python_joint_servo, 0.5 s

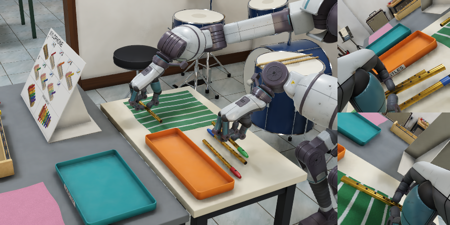R joints 102 38 -58 90 44 -77 43, 919 -187 30, 1 0 -100, 100 0 1, 2, tips 24 41 133, 27 71 135, 9 56 79. L joints 103 50 -68 118 40 -80 63, 775 157 44, 11 0 -99, -99 1 -11, 2, tips 24 -41 133, 27 -70 135, 9 -56 78. Torso joints 274. Base. Camera 1524 1233 815, -39 -80 -46, -90 44 2
right.servo_j([1.772, 0.661, -1.018, 1.566, 0.772, -1.346, 0.759])
right.gripper.move(0.002)
right.move_thumb(0.024, 0.041, 0.133)
right.move_index(0.027, 0.071, 0.135)
right.move_middle(0.009, 0.056, 0.079)
left.servo_j([1.800, 0.869, -1.187, 2.053, 0.695, -1.396, 1.105])
left.gripper.move(0.002)
left.move_thumb(0.024, -0.041, 0.133)
left.move_index(0.027, -0.070, 0.135)
left.move_middle(0.009, -0.056, 0.078)
torso.move(0.274)
base.move(0.000, 0.000, 0.000)

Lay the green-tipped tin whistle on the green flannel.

right.servo_j([1.748, 0.659, -1.029, 1.553, 0.763, -1.320, 0.760])
right.gripper.move(0.000)
right.move_thumb(0.025, 0.047, 0.131)
right.move_index(0.028, 0.065, 0.132)
left.servo_j([1.835, 0.652, -1.233, 1.875, 0.502, -1.415, 1.187])
left.gripper.move(0.000)
left.move_thumb(0.025, -0.047, 0.131)
left.move_index(0.028, -0.064, 0.132)
